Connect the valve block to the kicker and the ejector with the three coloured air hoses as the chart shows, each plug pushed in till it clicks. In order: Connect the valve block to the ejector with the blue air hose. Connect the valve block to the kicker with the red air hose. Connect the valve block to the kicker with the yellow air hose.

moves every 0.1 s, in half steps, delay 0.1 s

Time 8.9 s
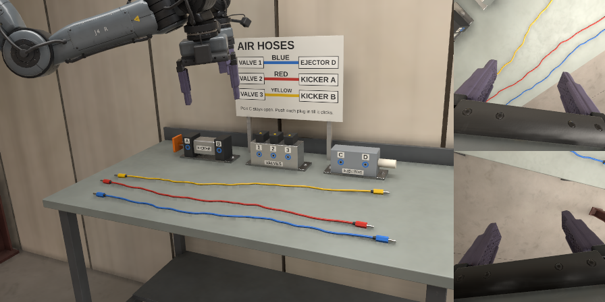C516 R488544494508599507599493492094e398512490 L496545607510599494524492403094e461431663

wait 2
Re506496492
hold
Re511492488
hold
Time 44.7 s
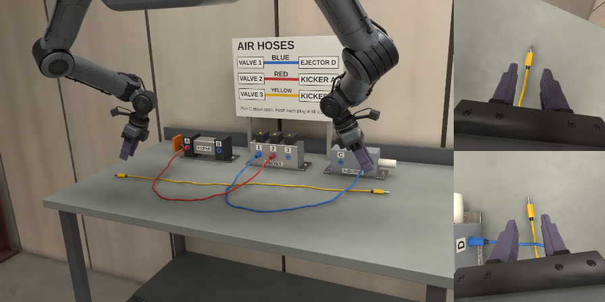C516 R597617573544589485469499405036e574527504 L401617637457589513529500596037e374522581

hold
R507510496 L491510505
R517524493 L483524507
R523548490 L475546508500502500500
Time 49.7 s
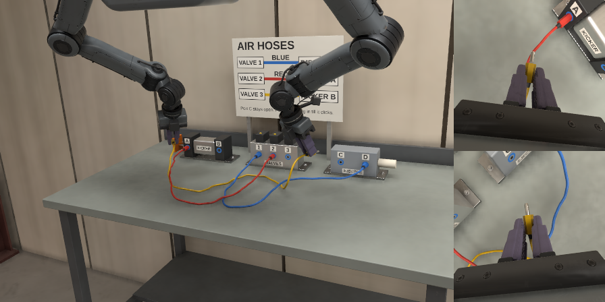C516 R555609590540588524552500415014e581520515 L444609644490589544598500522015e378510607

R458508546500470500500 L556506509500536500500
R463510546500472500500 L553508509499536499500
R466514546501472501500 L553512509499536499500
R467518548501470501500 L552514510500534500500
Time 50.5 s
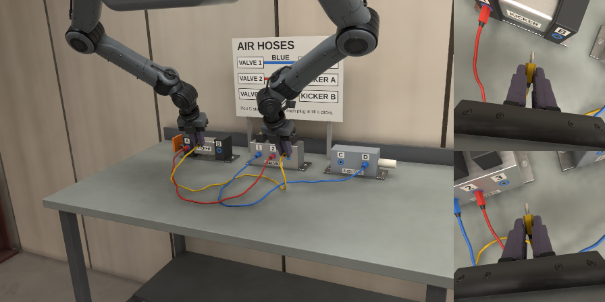C516 R539615611526588539585499447014e575515536 L467614649514589543595501468015e389510615

R497544548 L543546515499518499500
R502536536500498500500 L532542515
R503522521 L515534511
R504510507 L505518506
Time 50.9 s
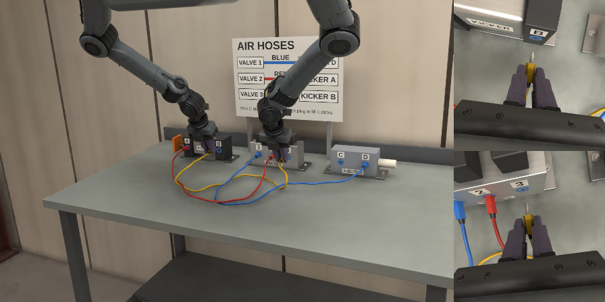C516 R538624621522588541589500454014e566516544 L476623652521589540589500455015e399514616

hold
L500500500
L500500500501500501500
hold
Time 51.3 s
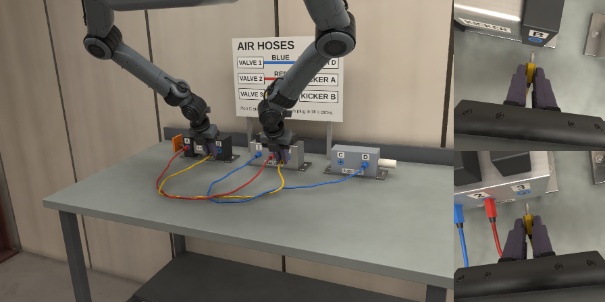C516 R538625622522588542589500454014e564516544 L477625653521589540589500455015e401515615

hold
hold
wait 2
R501502507 L502500506
R503502513 L506500513
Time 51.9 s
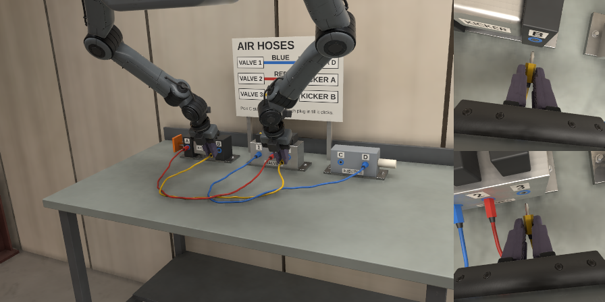C516 R538625622522588541589500454014e564516544 L477625653520589541589501455015e402515615

R506500516 L509498516
R509500516 L508498515
R508500515 L506500513
R506500513 L506500513
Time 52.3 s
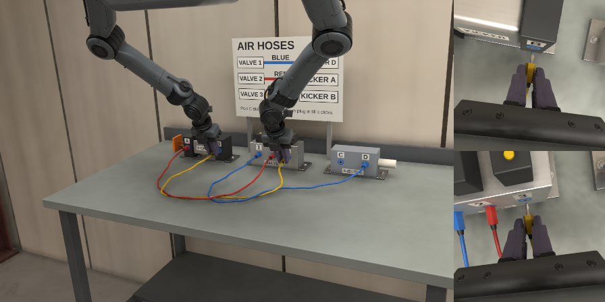C516 R540625625522588541589499454014e562516546 L479625656520589541589501455015e404515616

R505498512 L508498512
R508498515 L506498510
L505500512
R508498515
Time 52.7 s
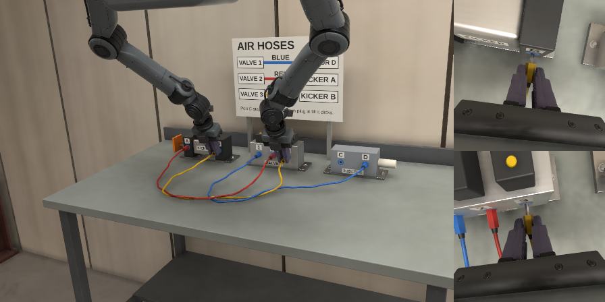C516 R540626626522589541589499454014e561516547 L480625658520589541589501455015e405515616

L502500506
hold
R506498513
R503498503
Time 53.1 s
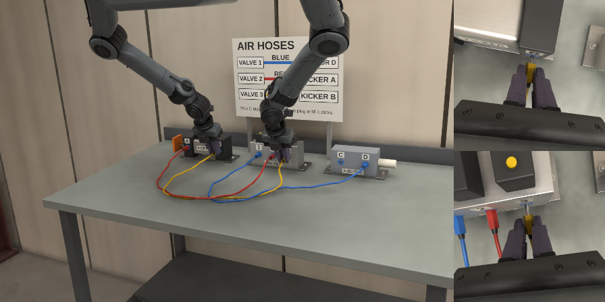C516 R540625626522589541589499454014e561516547 L480625658520589541589501455015e405515617

R496496490
R496496493
R503498503
R505498512
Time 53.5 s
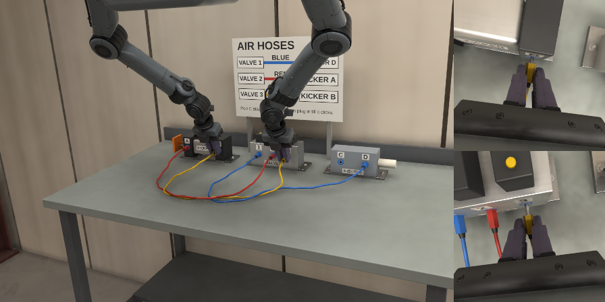C516 R540625625522588541589500454014e563516546 L480625659520589541589500455015e405515617

R506498513
hold
R504496507
hold
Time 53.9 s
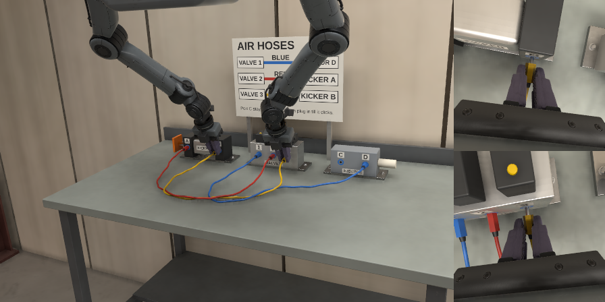C516 R541625627521589541589500454014e561516547 L480625659520589541589500455015e406515617

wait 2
R510494518 L508498515
R517492531 L513496526
R518488535 L516492534
R519486537 L518490535
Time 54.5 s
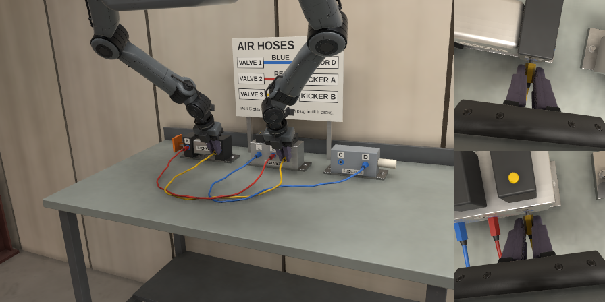C516 R542625628521589540589499454014e560515548 L481625660520589540589501454015e407515617

L518490535
R515486529
hold
hold
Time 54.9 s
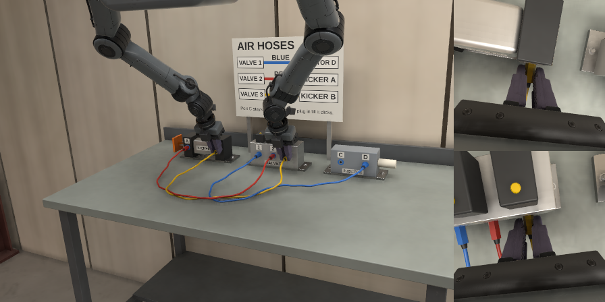C516 R542625629520590539589499455014e559515550 L481625661519590539589501454015e409515618

R510490518 L510494518
R504494507 L504496507
R500496500 L501500501
R499498496 L497500497
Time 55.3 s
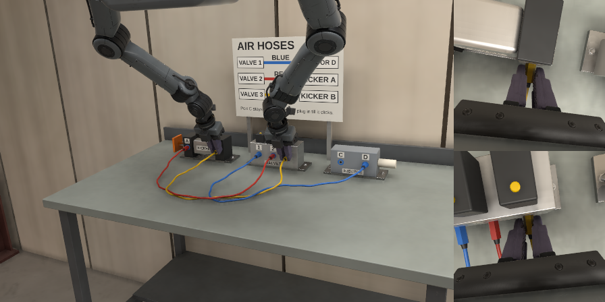C516 R542625629521589540589500454014e560515549 L481625661520590540589501454015e408515617

R498500494 L499500496
hold
hold
R498500494500500500522 L499500496500500500522
hold
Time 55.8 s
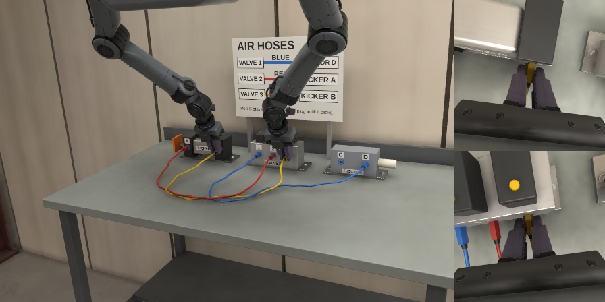C516 R542625629522588542589500454014e560515548 L481625661520589541589500454015e407515617

hold
hold
hold
hold
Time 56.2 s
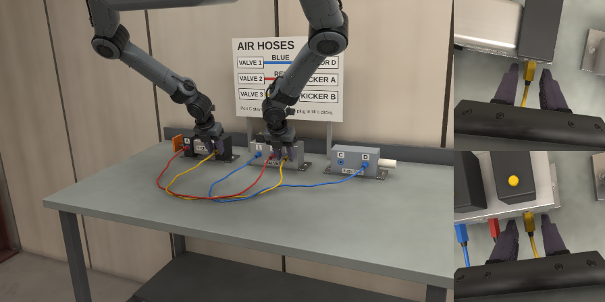C516 R542625628522588542589500454036e561515548 L481625660520589540589501454037e407515617

R499492499 L499492499
R496476493 L496476493
R491454484500500500534 L490454485500500500534
R485430471 L483430472
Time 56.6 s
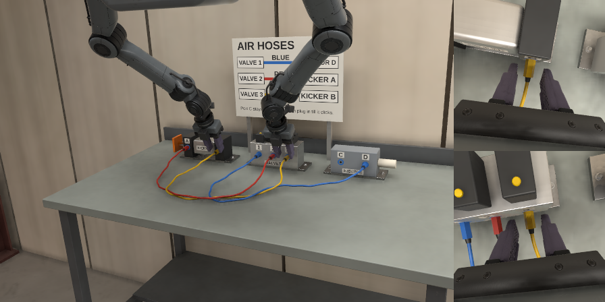C516 R541621627522588542589500454036e563515547 L480622659520589541589501455037e405514617

R477418456 L477418456
R471420446 L472420445
R473438449 L472438447
R478460460 L478460460
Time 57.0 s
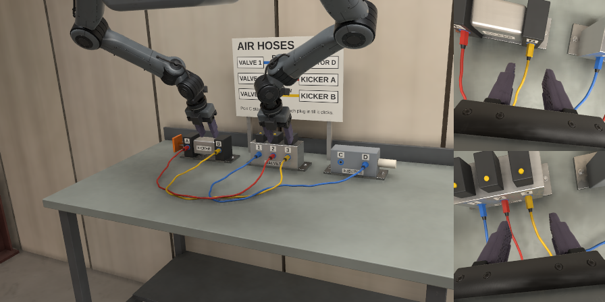C516 R536604617521588542589500454066e576511540 L475604649521589541589500454050e391507618

R487478477 L487480477
R496492490 L495492491
hold
hold
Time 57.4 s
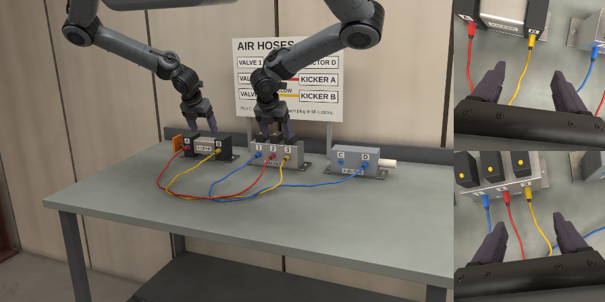C516 R534600613522588542589500454070e579511537 L473600645520589541589500454071e386504618

hold
hold
hold
hold
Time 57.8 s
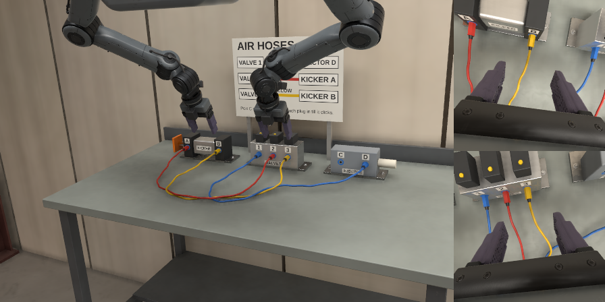C516 R534600613522588542589500454070e579511537 L473600645520589540589500454071e386504618

hold
hold
hold
hold
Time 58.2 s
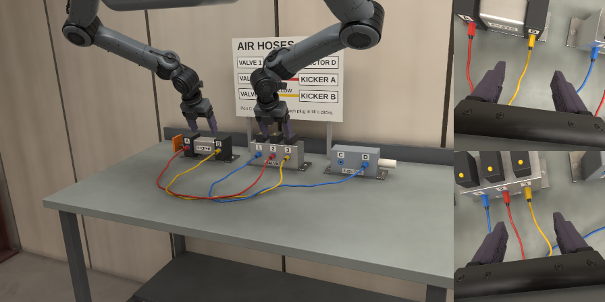C516 R534600613522588542589500454070e578511537 L473600645520589540589500454071e386504618

done
